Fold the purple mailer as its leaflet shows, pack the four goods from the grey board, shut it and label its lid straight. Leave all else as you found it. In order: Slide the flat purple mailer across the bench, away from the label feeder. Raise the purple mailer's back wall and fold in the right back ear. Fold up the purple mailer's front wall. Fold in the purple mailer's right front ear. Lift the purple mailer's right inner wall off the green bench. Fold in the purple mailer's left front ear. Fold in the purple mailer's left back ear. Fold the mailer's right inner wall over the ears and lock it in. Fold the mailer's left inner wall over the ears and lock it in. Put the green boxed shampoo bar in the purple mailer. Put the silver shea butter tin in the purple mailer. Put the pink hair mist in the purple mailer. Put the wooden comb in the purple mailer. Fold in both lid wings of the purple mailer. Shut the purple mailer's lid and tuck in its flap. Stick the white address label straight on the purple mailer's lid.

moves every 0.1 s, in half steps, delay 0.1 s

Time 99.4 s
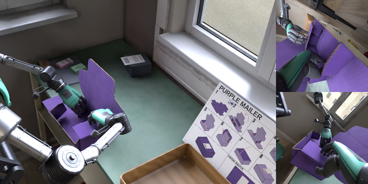C538 R472768521482595526444468576051t515513624i521580626m505578624r487581622l473583609e459708422 L449782563540587529441501580000t519458623i523443626m505451625r488452620l473452609e338716584

Rm499506503
Ri500500499
Rm499506502 L501502502500500500500
hold
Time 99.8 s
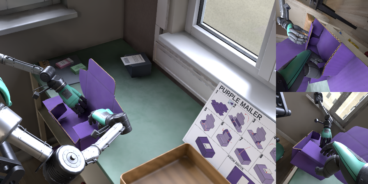C538 R472768521482595526444468576051t515513624i521580626m504579625r487581622l473583609e459708422 L449782563540587529440501580000t519458623i523443626m505451625r488452620l473452609e338716584

Rm499506502 L502502501
Rm499506502
hold
L502500501500500500500
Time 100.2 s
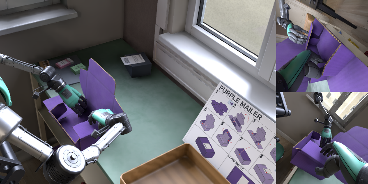C538 R472768521482595526444468576052t515513624i521580625m504580625r487581622l473583609e459708422 L449782563541586530440500580000t519458623i523443626m505451625r488452620l473452609e338716584

Rm499506502
hold
hold
Rm499506503 Lt499483493i498513495m500506497
R500510500 Lt500496499i499503499m500501499
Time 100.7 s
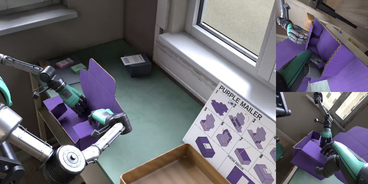C538 R473768521482595526444468576052t515513624i521580625m504581625r487581622l473583609e459708422 L449782563541586530440500580000t519458623i523443626m505451625r488452620l473452609e338716584

Lt500501500i500499500m500499500r500499500l500499500
Rm499505502 L500502500t500501500i500498500m500498500r500498500l500498500
Lt500501500i500498500m500498500r500497500l500497500
L499502502t500502500i500498500m500497500r500497500l500497500
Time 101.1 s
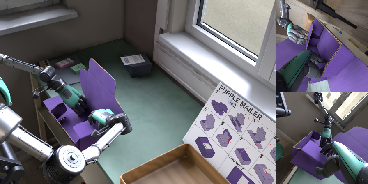C538 R473768521482595527444468576052t515513624i521580625m504581626r487581622l473583609e459708422 L449782563541586530440500580001t519460623i523440627m505449626r488450620l473451609e338716584

Lt499507500i500494499m500491500r500490501l499493500
Lt497516500i499491499m500486499r500487501l499483501
Rm499501501 Lt496521500i499487499m499481500r500483501l499479501
Rm499500501 Lt497520501i499486500m499484500r500482501l500478501
